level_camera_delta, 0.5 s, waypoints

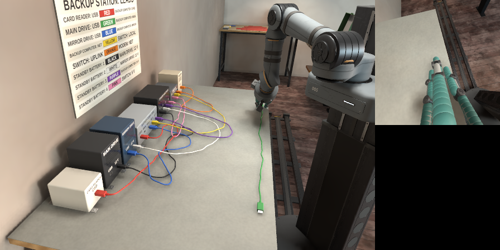R 384 529 1299, 16 67 73, 92 -37 14, 30. Base. Camera 552, 1 45 89, 100 -1 0

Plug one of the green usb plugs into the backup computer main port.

R500503500499501500470 B500500500
